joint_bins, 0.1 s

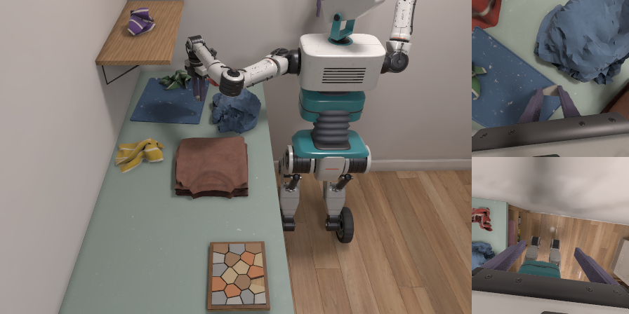R joints 153 8 -115 74 -29 100 -123, 369 -28 374, 0 0 -100, 0 -100 0, 128. L joints 83 141 -76 114 99 -96 -75, 83 602 102, 1 0 -100, -75 -66 -1, 39. Torso joints 268. Base. Camera -1411 442 1060, 74 -1 -67, -1 -100 0

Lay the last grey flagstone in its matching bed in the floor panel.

128 128 128 128 128 128 128 255 128 128 128 128 128 128 128 58 128 127 128 129
